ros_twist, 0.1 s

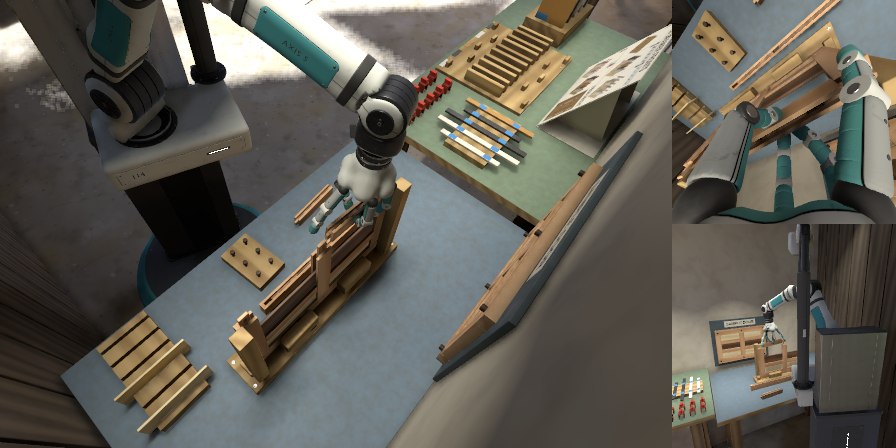R 496 321 305, -1 -10 -100, 93 36 -4, 18, tips 0 -17 147, 89 -29 145, 10 14 146, -10 13 146, -89 -29 145. Base. Camera 845 70 934, -46 27 -85, 44 89 5

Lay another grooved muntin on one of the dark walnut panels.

twist: {linear: {x: -0.002, y: 0.009, z: -0.030}, angular: {x: 0.06, y: 0.06, z: 0.00}}
gripper: {position: 0.003}
thumb: {thumb_x: 0.000, thumb_y: 0.000, thumb_z: 0.000}
index: {index_x: 0.000, index_y: 0.000, index_z: 0.000}
middle: {middle_x: 0.000, middle_y: 0.000, middle_z: 0.000}
ring: {ring_x: 0.000, ring_y: 0.000, ring_z: 0.000}
little: {little_x: 0.000, little_y: 0.000, little_z: 0.000}
cmd_vel: {linear: {x: 0.000, y: 0.000}, angular: {z: 0.00}}
